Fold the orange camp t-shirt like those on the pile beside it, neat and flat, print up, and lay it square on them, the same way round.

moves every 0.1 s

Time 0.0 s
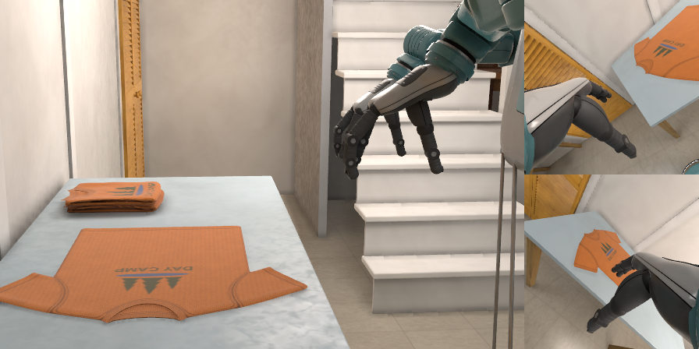C512 R548558567500600500401500485096t515488623i521606624m504606625e638505601 L540545472500600500599500515096t515512623i521394624m504394625e558486403

hold
B501497500
B502491499
B504481498
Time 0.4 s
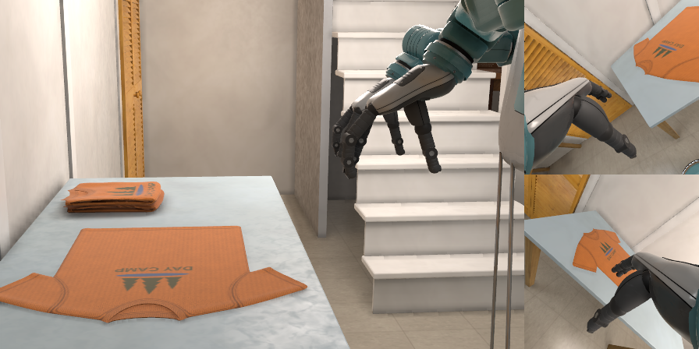C512 R547557569500600500401500485096t515488623i521606624m504606625e637505602 L540545474500600500599500515096t515512623i521394624m504394625e557486405

B506471497
B508462496
B510455496
B512449495
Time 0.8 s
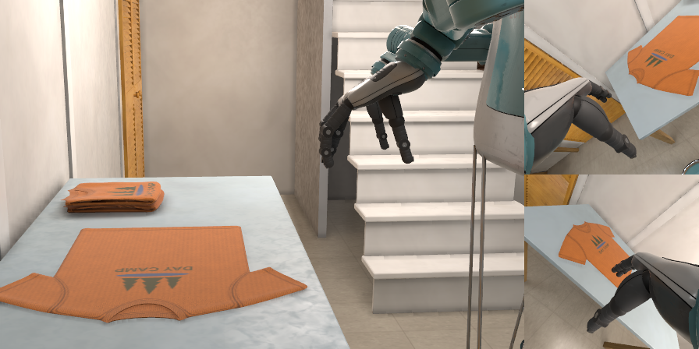C512 R542558587500600500401500486096t515488623i521606624m504606625e633505617 L533545492500600500599500514096t515512623i521394624m504394625e551486420

B513443495
B514439494
B514436494
B514434494
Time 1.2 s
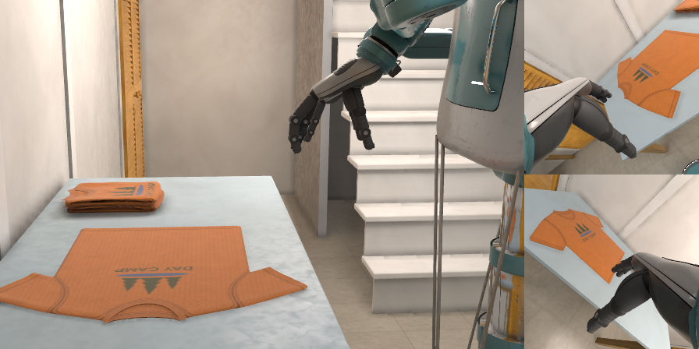C512 R533558614500600500401500488096t515488623i521606624m504606625e626505642 L523545520500600500599500512096t515512623i521394624m504394625e540486447

B515433494
B515435493
B514438494
B512442494
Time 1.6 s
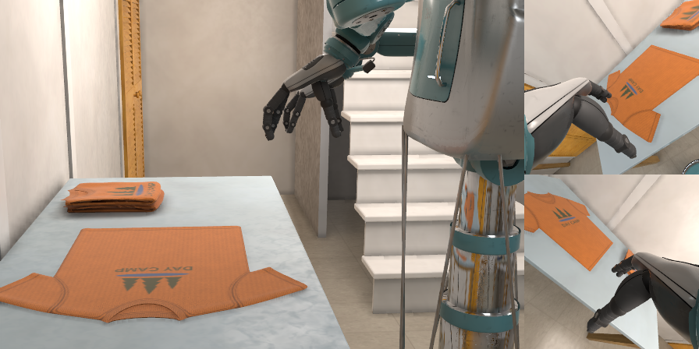C512 R525558643500600500401500490096t515488623i521606624m504606625e618505669 L513545549500600500599500510096t515512623i521394624m504394625e529486476

B511447495
B510453495
B509460496
B508468497
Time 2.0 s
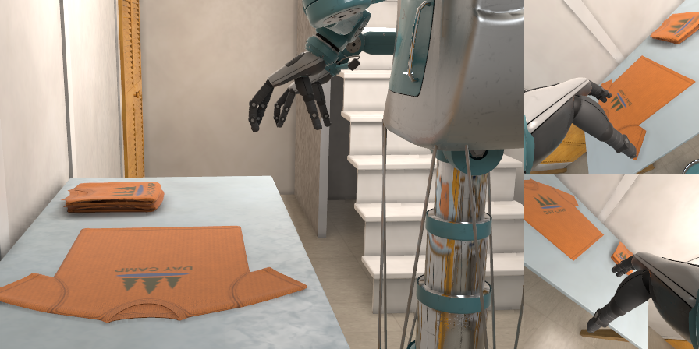C512 R521558664500600500400500491096t515488623i521606624m504606625e613505690 L507545569500600500600500509096t515512623i521394624m504394625e521486498

B506477498
B503487499
hold
hold
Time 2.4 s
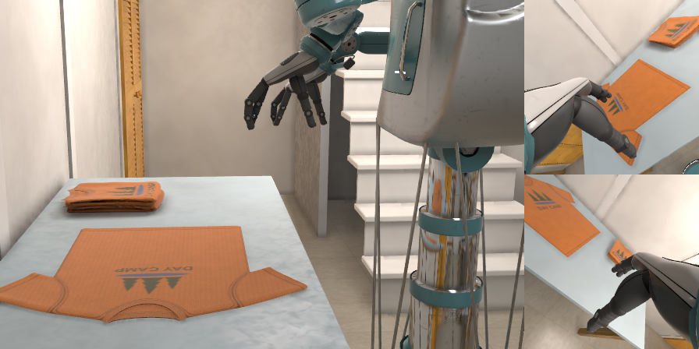C512 R519558669500600500400500491096t515488623i521606624m504606625e611505696 L505545574500600500600500508096t515512623i521394624m504394625e518486505

hold
hold
hold
hold
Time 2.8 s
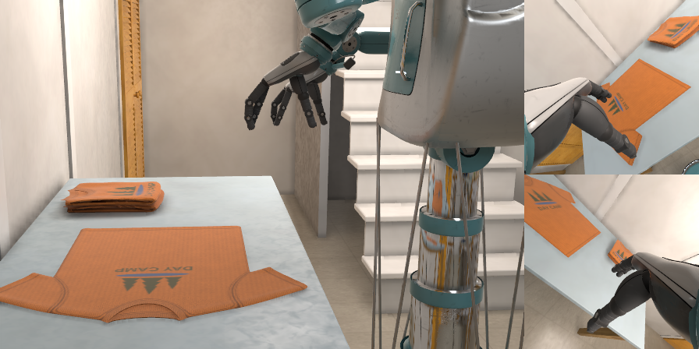C512 R519558668500600500400500491096t515488623i521606624m504606625e611505696 L506545574500600500600500508096t515512623i521394624m504394625e518486504

hold
R491498492t500501500i500499500m500499500 L495500490t500499500i500501500m500501500
R481496484t500505501i500497501m500498500 L489500480t500495501i500503501m500502500
R472493478t500519504i500488503m500493501 L483500472t500481504i500512503m500507501
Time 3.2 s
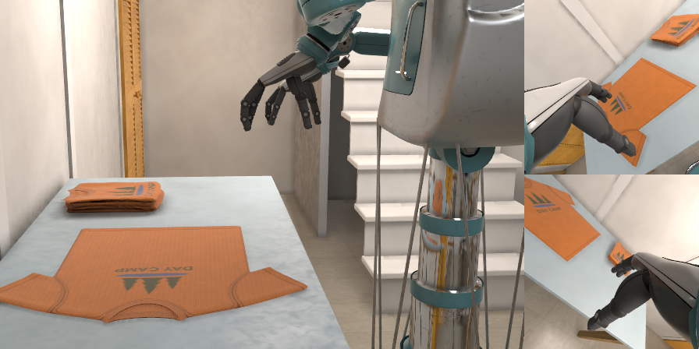C512 R514557664500600500400500491096t515491624i521604625m504605625e607508696 L503545569500600500600500508096t515509624i521396625m504395625e519485500

R469493474t500506501i500493501m500496500 L480500467t500494501i500507501m500504500
R465492471m500496500 L479500463m500505500e512488464
R462491468t500498499i500500499m500496500 L478500461t500502499i500500499m500504500e514487464
R460490466t500501499i500498499m500496500 L477499459t500499499i500502499m500504500e517487464
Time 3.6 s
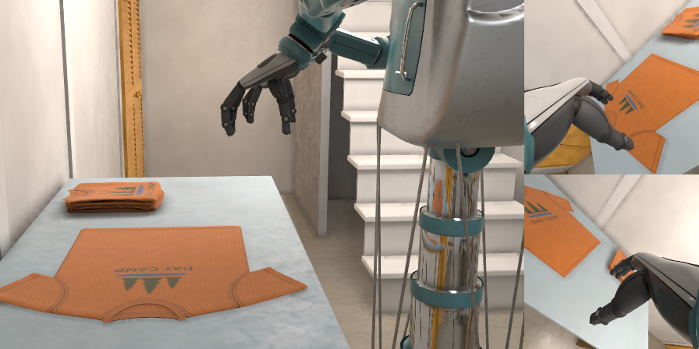C512 R499553652500600500400500492085t515497625i521596626m504599626e586517695 L494545553500600500600500508085t515503625i521404626m504402626e524481485

R459490465t500503500i500497500m500496500 L476500457t500497500i500503500m500505500e519489466
R458490465t500503500i500496500m500496500 L475500456t500497500i500504500m500504500e520489468
R458490465t500504500i500495500m500496500 L475500456t500496500i500505500m500504500e520491472
R459490466m500496500 L476499457m500505500e520491475
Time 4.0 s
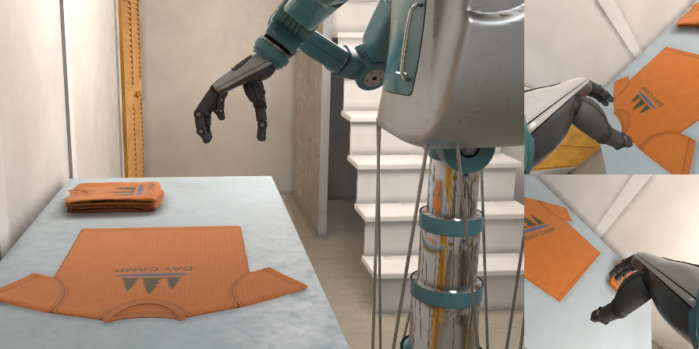C512 R482549637501600500400501491075t515502625i521591626m504594626e563525683 L483545535500600500600500508075t515498625i521409626m504407626e532477472

R461490467t500503500i500496500m500496500 L477499459t500497500i500504500m500505500e517492481
R464491469t500503500i500496500m500495500 L479500462t500497500i500504500m500505500
R467492472t500504500i500495500m500495500 L480500466t500496500i500505500m500505500
R471493477i500496500m500495500 L483499470i500504500m500505500
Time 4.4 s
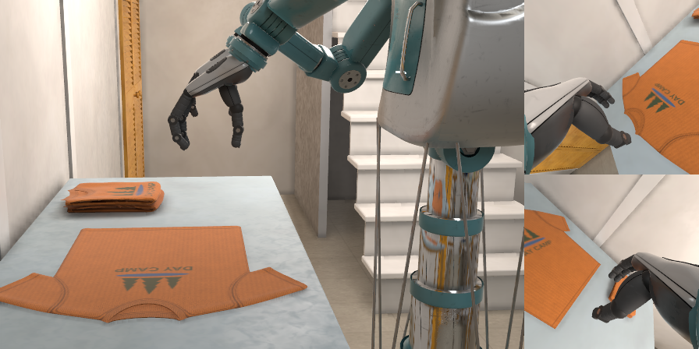C512 R467546625500600500400501491066t515506625i521586625m504588626e545526670 L474545520500600500600500508066t515494625i521414625m504413626e539474465

R477494481t500503500i500497500m500495500 L486499476t500497500i500504500m500505500
R487497489t500503500i500498500m500495500 L492500486t500497500i500502500
R495499496t500503500 Lt500497500
Rt500503500i500497500 Lt500496500i500503500m500502500
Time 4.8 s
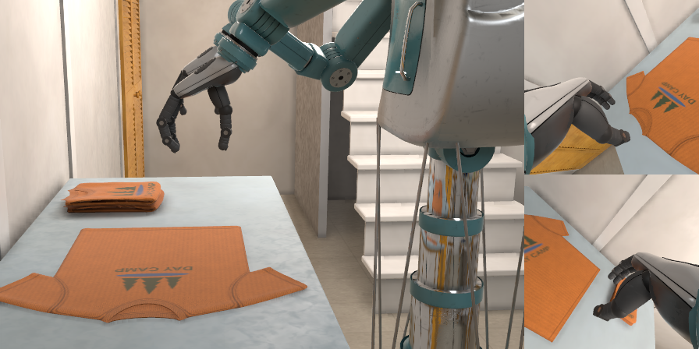C512 R462545621500600500400500491059t515509625i521583625m504583626e539525664 L471545515500600500600500508059t515491625i521417625m504417626e541473463

Rt500512499i500491499m500496499 Lt500488499i500509499m500505499
Rt500501500i500499500m500499500 Lt500499500i500501500m500500499
R500502500t500499500i500503500m500501500 L500501500i500497500m500498500
R500505500e501507497 L500505500e502512499
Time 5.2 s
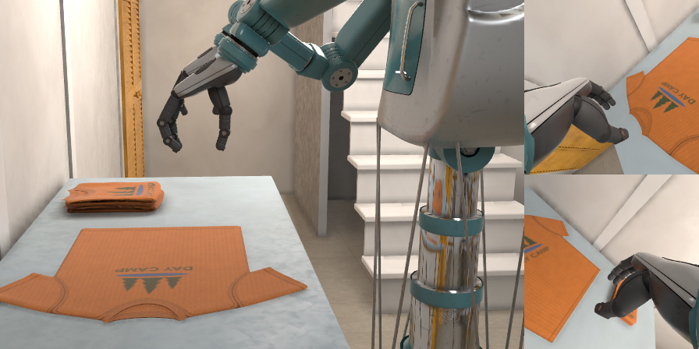C512 R462545621500600500400500491055t515512625i521582625m504582625e539525664 L471545515500600500600500508055t515488625i521419625m504418625e541473463

R500511500e501514496 L500511500e504524498
R500516500e500519497 L500517499e504532498
R500520500e500522498 L500520500e504534498
R500525500e501525498 L500525500e503537499
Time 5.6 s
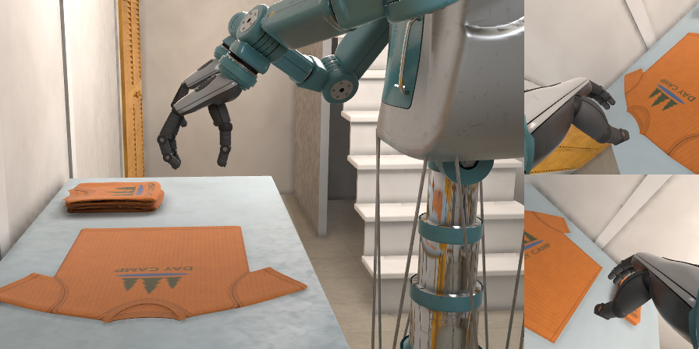C512 R462553621500600500400500491057t515511625i521583625m504583625e540532663 L471553515500600500600500508057t515489625i521417625m504417625e542485462

R500527500e502526498 L500527501e503538500
R500524500e501524498 L500525500e502534499
R500522500e500523499 L500522500e501530499
R500521500e499523499 L500521500e501529499
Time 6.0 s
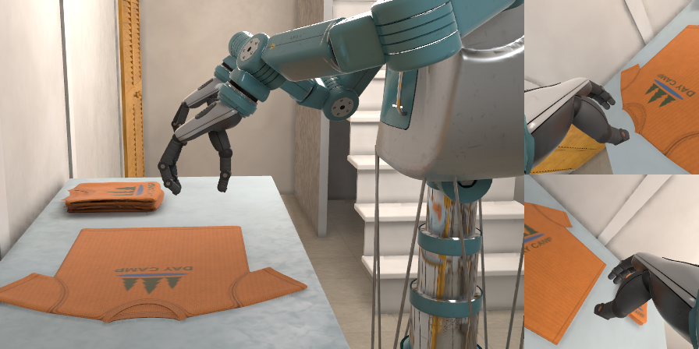C512 R462563621500600500400500491057t515511625i521583625m504583625e540542663 L471563515500600500600500508057t515489625i521417625m504417625e543500462

R500522500e499523499 L500522500e501529499
R500521500e498523499 L500521500e500528499
R500522500e498524499 L500521500e500529499
R500522500e498524499 L500522500e500530499
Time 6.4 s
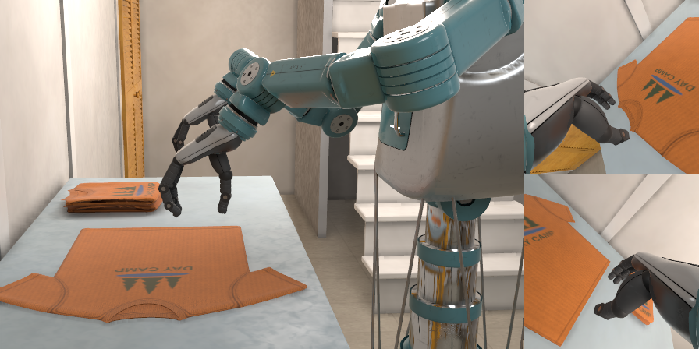C512 R462572621500600500400500491057t515511625i521583625m504583625e540552662 L471572515500600500600500508057t515489625i521417625m504417625e543512461

R500523500e499524499 L500523500e500530499
R500521500e498524499 L500522500e500528499
R500521500500500499500e498524499 L500521500e499528499
R500521500e498524499 L500521500e499529499
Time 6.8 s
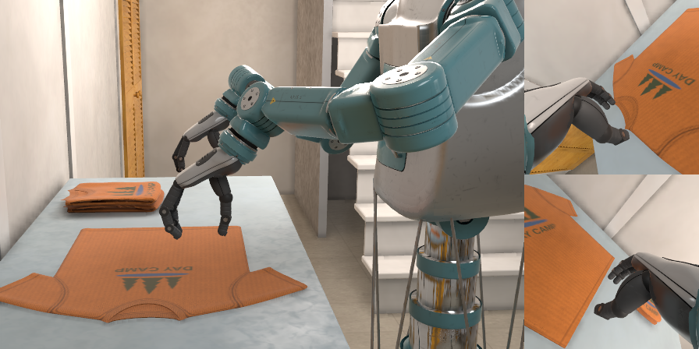C512 R462581621501600500400501491057t515511625i521583625m504583625e539563662 L471581515500600500600500508057t515489625i521417625m504417625e543524461

R500523500e499524499 L500523500e500530500
R500522500e499524499 L500522500e500529500
R500521500e499524499 L500521500e499529500
R500520500e498524499 L500521500e499529500
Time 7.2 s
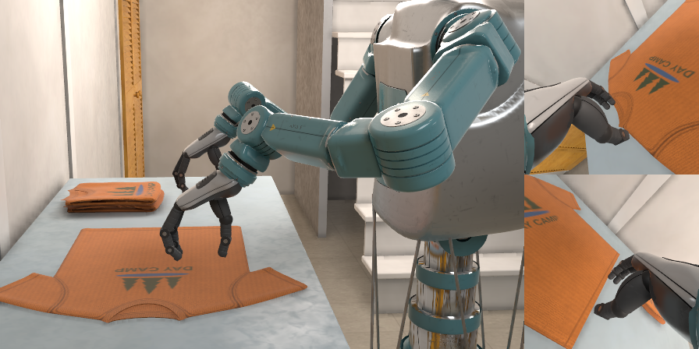C512 R462591621501600500400501491057t515511625i521583625m504583625e539573662 L471591515500600500600500508057t515489625i521417625m504417625e543536460

R500521500e499524500 L500521500e500530500
R500520500e498524499 L500520500e500530500
R500518500e497524499 L500518500e500530500
R500514500500500501500e496523498 L500514500e499528500
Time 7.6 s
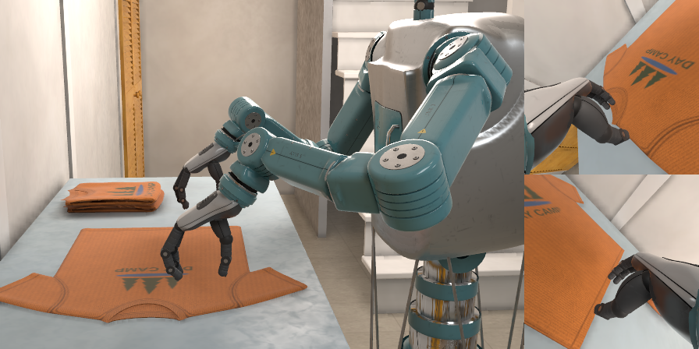C512 R462599621501600500400501491057t515511625i521583625m504583625e538583661 L471599515500600500600500508057t515489625i521417625m504417625e543549460

R500508500e497516498 L500508500e500522501
Le502514502
hold
R500500500
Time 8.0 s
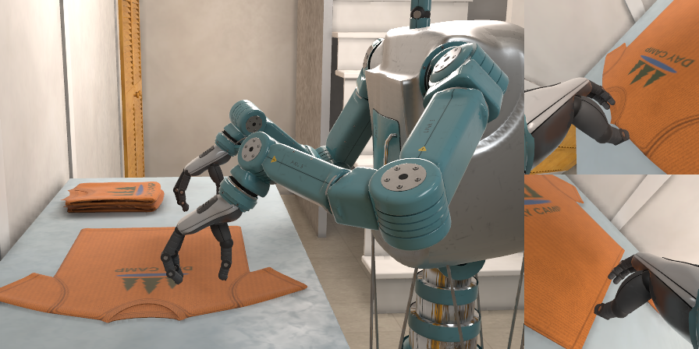C512 R462599621500600500400500491057t515511625i521583625m504583625e537587661 L471600515500600500600500508057t515489625i521417625m504417625e544555461

hold
hold
hold
R500505500 L500504500
R500509500 L500508500
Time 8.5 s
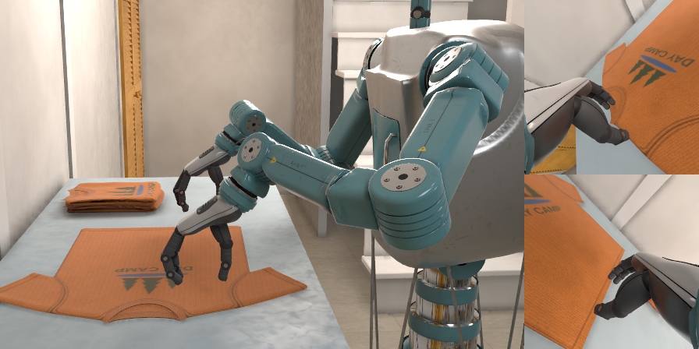C512 R462600621500600500400500491057t515511625i521583625m504583625e538587661 L471600515500600500600500508057t515489625i521417625m504417625e544555461

R500512500 L501511500
R500513501 L501513500
R501515501 L500514500
R500515500 L500515500
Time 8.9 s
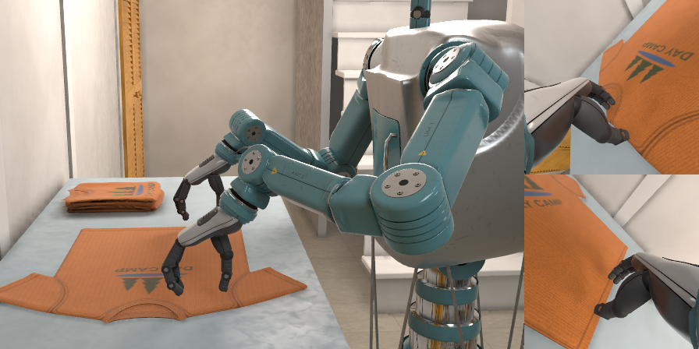C512 R462606621500600500400500491057t515511625i521583625m504583625e540588661 L471605515500600500600500508057t515489625i521417625m504417625e545557461

R500514500 L500515499
R500514500 L500514499
R500513500 L500512500500499500500
R500510500 L500509500
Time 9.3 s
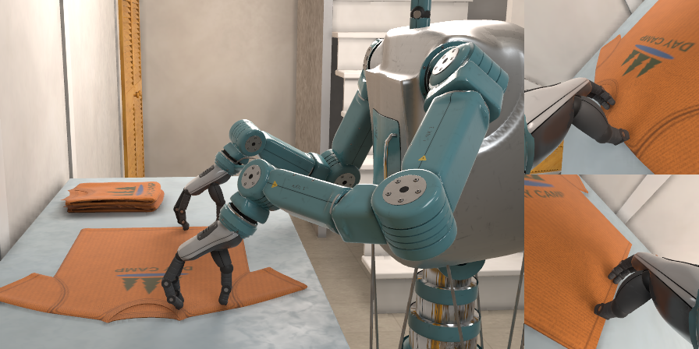C512 R462611621500600500400500491057t515511625i521583625m504583625e543589661 L471611514500600500600500509057t515489625i521417625m504417625e546559462

L500506500
R501504500
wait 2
Rt500504500i500497500m500499500 Lt500496500i500503500m500501500
Rt501513499i500492500m500496500 Lt501486499i500509500m500504500
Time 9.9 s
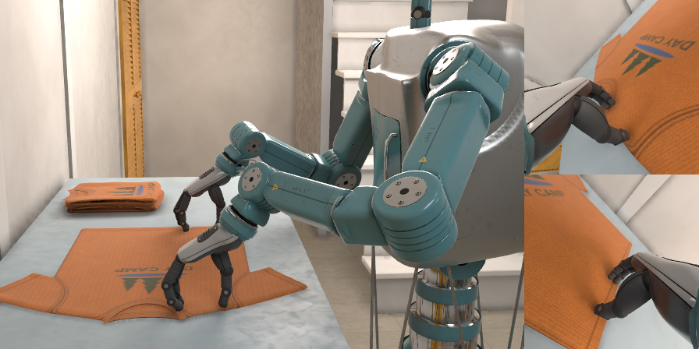C512 R462612621499600500400499491056t515511624i521582625m504582625e543589661 L471612514500600500600500509056t515489625i521419625m504417625e546560463

Rt501522497i500486499m500493499 Lt501477496i500515498m500508499
Rt501523496i500486498m500492499 Lt501476496i500516498m500509499
Rt501517497i500487498m500491499 Li500512498m500509499
Rt500506499i500493499m500493500 Lt500495500i500506500m500506500
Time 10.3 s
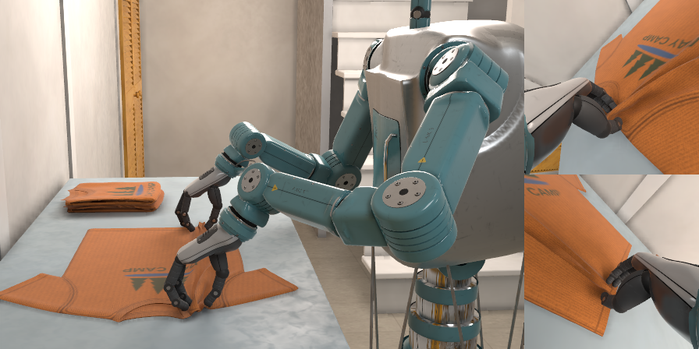C512 R462612621499600500400499491020t516535621i521567624m504572624e543589661 L471612514500600500600500509019t516465621i521434624m504428624e546560463

Rt500498501i500497500 Lt500502501i500502500
Rt499496502i500501501m500499501 Lt499505502i500500501m500501501
Rt499491502i500504501m500502501 Lt499509502i500496501m500498501
Rt499487502i500508501m500505501 Lt499513502i500491501m500495501
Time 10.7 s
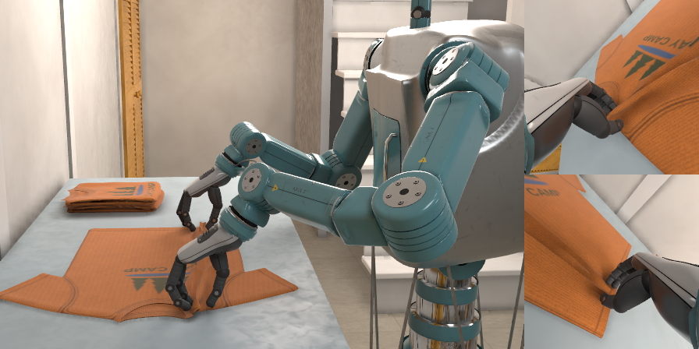C512 R462612621499600500400499491024t516530623i521567624m504570624e543589661 L471612515499600500600501509024t515471623i521434624m504430624e546560463

Rt499486502i500509501m500506501 Lt499513501i500490501m500494501
Rt500488501i500508501m500506501 Lt500511501i500490501m500494501
Rt500490501i500506501m500505501 Lt500509501i500492501
Rt500491501i500505501 Lt500507501i500493501m499496502
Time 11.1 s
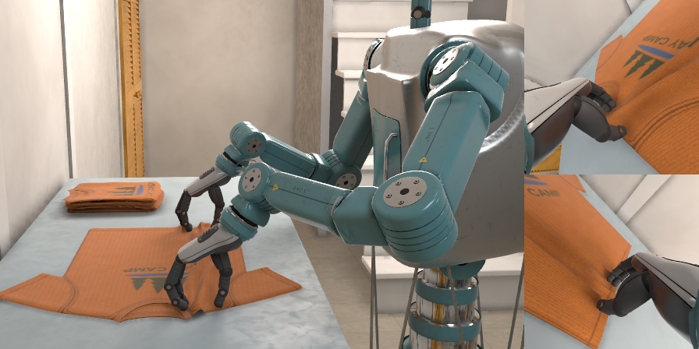C512 R462612621499600500400499491042t515518624i521576625m504576625e543589661 L471612515499600500600501509043t515483624i521425625m504424625e546560463

L500503499
Rt500503500i500498500m499500500 Lt501496500i500501500m500499500
Rt501514498i500491498m500496499 Lt501485498i500508499m500503499
Rt502524495i500485497m500493498 Lt502474494i500515497m500507498
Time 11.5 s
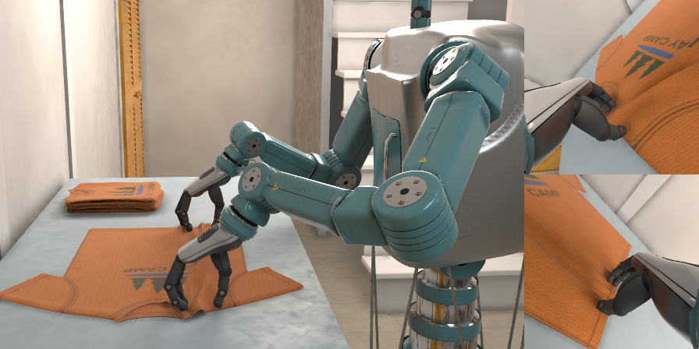C512 R462612621499600500400499491036t515522624i521572625m504575624e543589661 L471612514499600500600501509036t515477624i521427625m504425624e546560462

Rt502529492i500483496m500491498 Lt503470492i500519496m500509498
Rt502527491i499483495m500490498 Lt503474491i500518495m500510498
Rt501513496i499490498 Lt501488496i500510497
Rt500502501i500496500m500497501 Lt499499501i500504500m500504501
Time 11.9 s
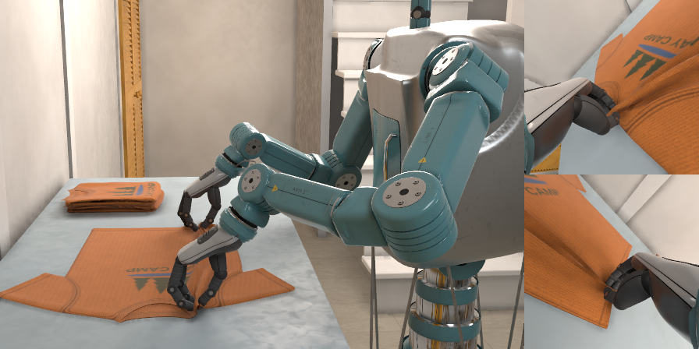C512 R462612621500600500400499491004t516544619i520561623m504564622e543589661 L471612514500600500600500509003t518456619i521439622m504436622e546560462

Rt500498502i500497500 Lt499504503i500502501m500501502
Rt500497502i500498500 Lt499505503i500501501
Rt499496502i500499500m500499501 Lt499504502m500501501
Lt499503502
Rt500498501 Lt499504502i500499501
Rt500502500i500497500m500498500 Lt499507502i500497502m500500501
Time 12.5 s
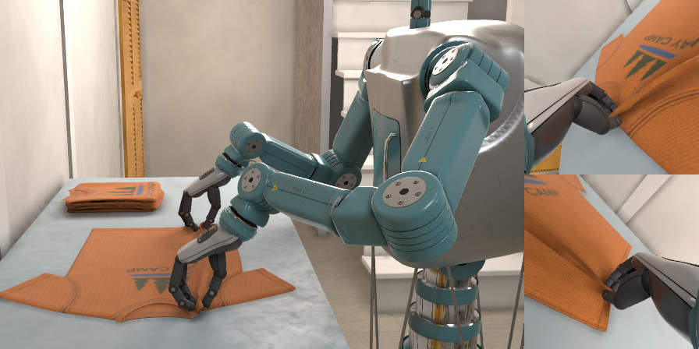C512 R462612621499600500400499491007t516539622i521560623m504563624e543589661 L471612514500600500600500509009t516463623i521440624m504437624e546560462

Rt501511496i500491498m500496499 Lt499501501i500498501
Rt502517493i500487496m500494498 L501502500t500492498i500504499m500502500
Rt501515494m500494499 Lt501484495i500508498m500505499
Rt501512496i499490497m500496500 L500502500t501489496i500506498m500504499
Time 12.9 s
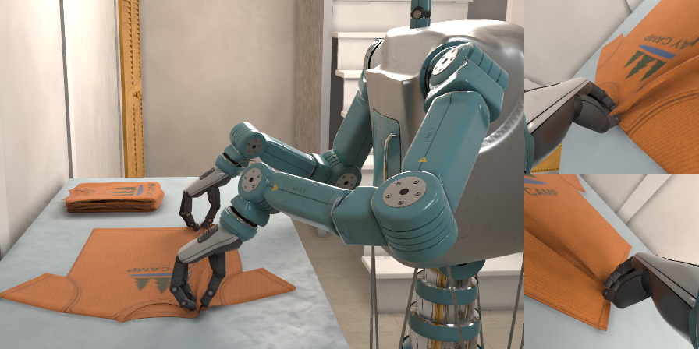C512 R462612621499600500400499491002t516542622i521558624m504559623e543589661 L471612514500600500600500509003t516458622i521442624m504439624e546560462

Rt502519491i499486494m500494498 Lt502486494i499509497m500505498
Rt502519492i499485495 Lt502487495
Rt502522490i499483493m501493497 Lt502484493i499511496m500506498
Rt503527486i499479491m501491497 Lt504472485i499519491m501509496
Rt504530483i499477489m501490496 Lt505469483i499521490m501510496
R500502501t505532481i501475488m500489495 Lt505467481i500523489m501510495
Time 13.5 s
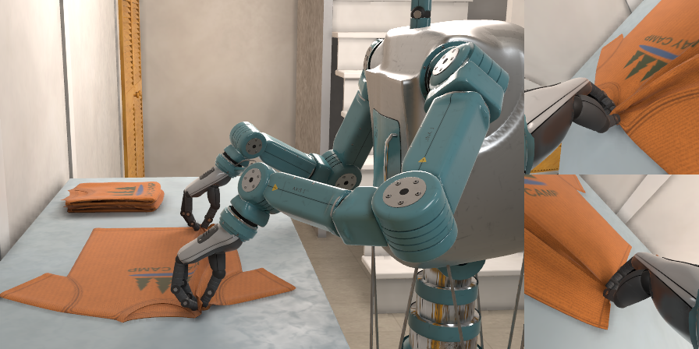C512 R462612621499600500400499491000t514542622i516558624m504557623e543589661 L471612515500600500600500509001t515457622i520442624m505442623e546560463

Rt506533481 Lt505467480m500511495
Ri501474487m500490495 Lt505466480i499524488
Rt505533480m501490495
Rt505533480 Li501525488m501511495
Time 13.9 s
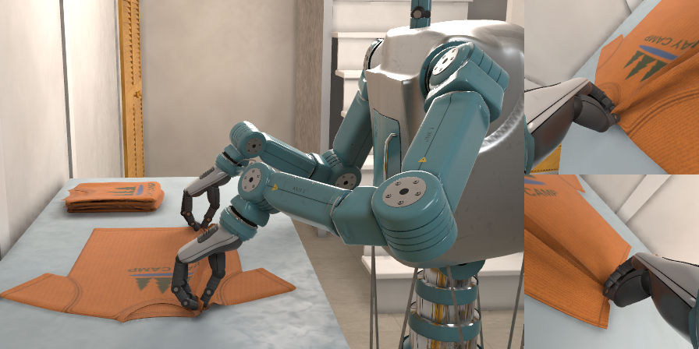C512 R462612621499600500400499491000t516543622i521558625m504556623e543589661 L471612515500600500600500509000t515457622i519441624m504442624e546560463

Ri498474487m501489495 Lm501512495
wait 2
Rt505534480i498474487 Lt505466479
hold
Rm501489495
R501501500i498473487 L500499500
R501496500t505535479 L500494500
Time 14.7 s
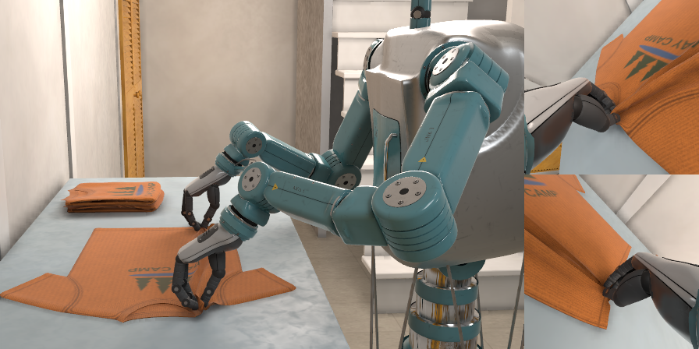C512 R462611621500600500400499491000t516543622i521557625m504555624e543589661 L471611515500600500600500509000t515457622i520441624m505442624e546560462

R501490500i498473486m501489494 L500488500
R500484500i497473486m501489494 L500483500
R500481500t505536479i497473486m500488494 L500481500
R500480500 L501480499
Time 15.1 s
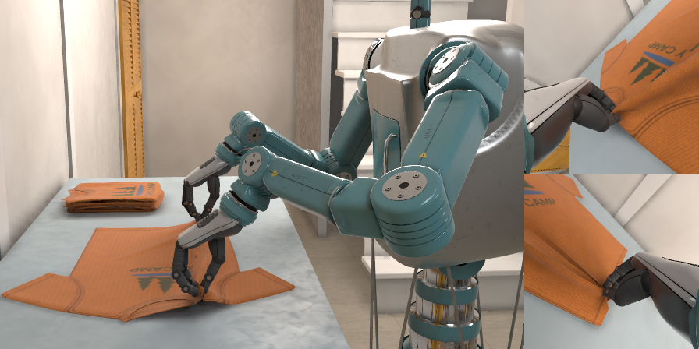C512 R462605621500600500400500491000t515543623i522555625m504555624e541588661 L472604515500600500600500509000t515457622i520441624m505442624e545558462

R501480500 L501480500
R500480501t506536478 L500481500
R500483501 L500483500
R500486500 L500486500
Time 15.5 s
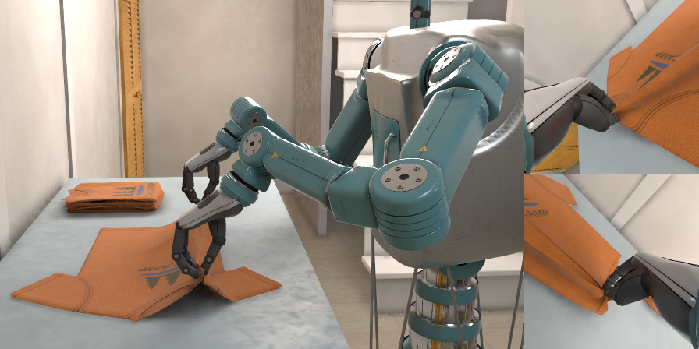C512 R462597621500600500400500491000t514544623i522554625m502554624e537587661 L472597514500600500600500509000t515457622i520441624m505442624e544555461

R501490500 L501490500e497493498
L500495500
hold
hold
L500500500
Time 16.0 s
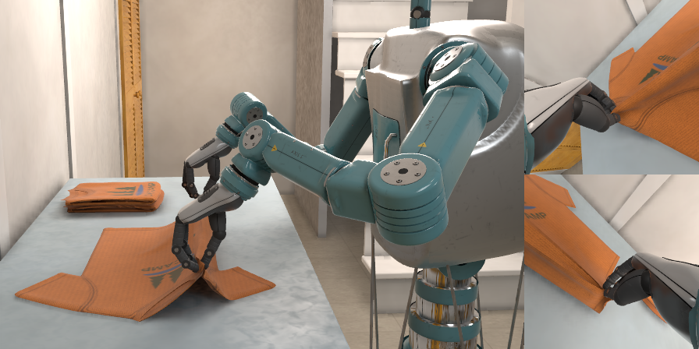C512 R463595621500600500400500491000t514544623i522554625m502554624e535586661 L472595515500600500600500509000t515457622i520441624m505442624e543553460

R500500500
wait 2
R501493500 L501493500
R503486500 L503486500
R504480500 L504480500
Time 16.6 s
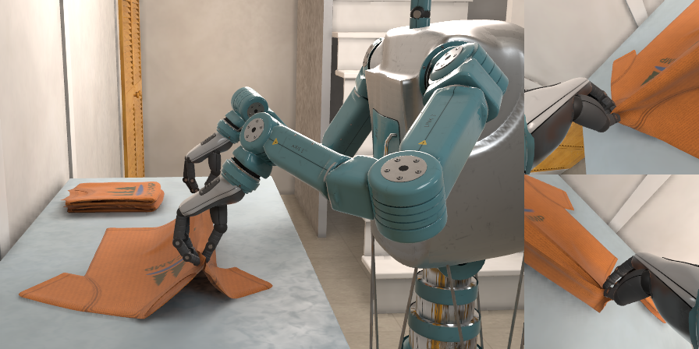C512 R463591621500600500400500491000t514544623i522554625m502554624e534586660 L473591515500600500600500509000t515457622i520441624m505442624e543552460

R504478500 L505478500
R505475500 L505475500
R506473500 L505473501
R506471500 L505471501
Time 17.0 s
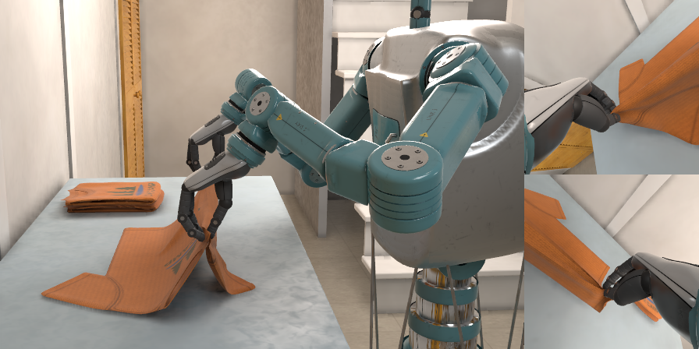C512 R466580621500600500400499491000t514544623i522554625m502554624e529583659 L475580515500600500600500509000t515457622i520441624m505442624e542549459

R505470500e479486499 L506471501
R505470500e475473521 L506471501
R505471501e474462537 L506472501
R505474502e477459537 L505473501
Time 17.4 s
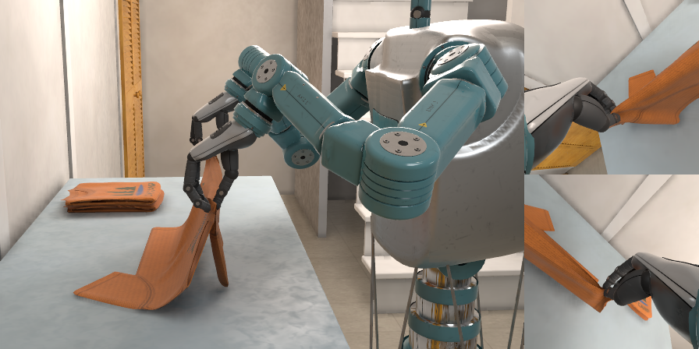C512 R468568621499600500400499491000t514544623i522554625m502554624e519573666 L477568515500600500600500509000t516457622i520441624m505442624e539544458

R505477501500500499500e481463528 L505476501
R505480500e486469520 L504479500
R504483500e490475514 L503483500
R502490500e495486508 L502490500
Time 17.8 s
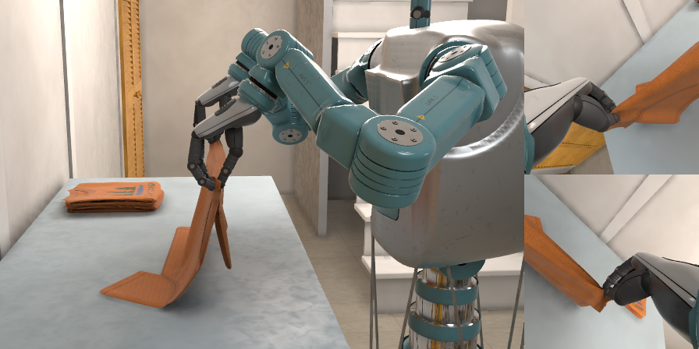C512 R470560621500600501400500491000t514544623i522554625m502554624e513560675 L479560515500600500600500509000t516457622i520441624m505442624e537541459

R500496500
hold
hold
hold
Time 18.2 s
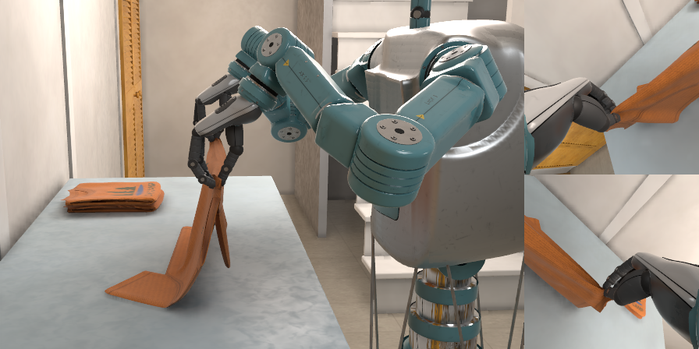C512 R470560621500600500400500491000t514544623i522554625m502554624e512558676 L479560515500600500600500509000t516457622i520441624m505442624e536541459

hold
hold
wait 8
R501492501e496489505 L501491500
R502482501e492477509 L502482500
